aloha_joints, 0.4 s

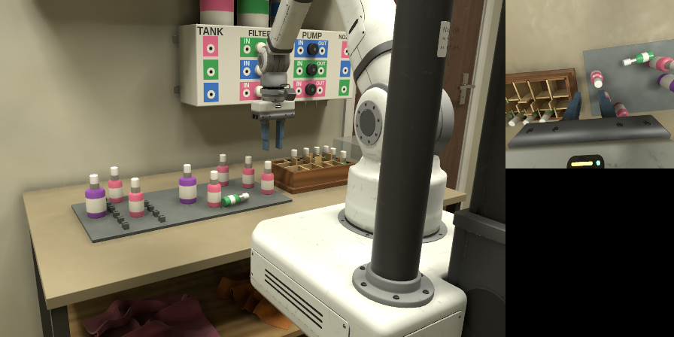R joints 12 32 104 -1 44 -11, 575 -112 140, 0 -1 -100, 1 100 -1, 32. Torso joints 496. Base. Camera -368 515 382, 83 -50 -26, -51 -86 2
[0.209, 0.560, 1.819, -0.017, 0.764, -0.189, 0.29, 0.496, 0.000, 0.000, 0.000]

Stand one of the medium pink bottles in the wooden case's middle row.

[0.178, 0.558, 1.889, -0.001, 0.699, -0.169, 0.29, 0.496, 0.000, 0.000, 0.000]
